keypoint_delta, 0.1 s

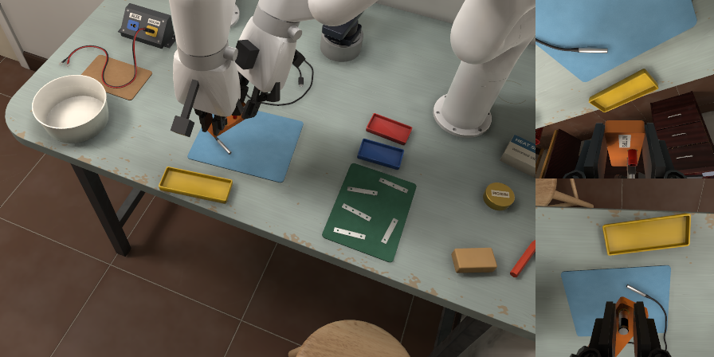R -87 691 594, 1 100 0, -93 1 36, 14. L -31 707 652, -32 91 -27, 64 0 -77, 29. Camera 1679, 1 83 56, 100 -1 0

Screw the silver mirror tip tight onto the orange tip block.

R505500500502500519499500481 L500500500481500522519500477
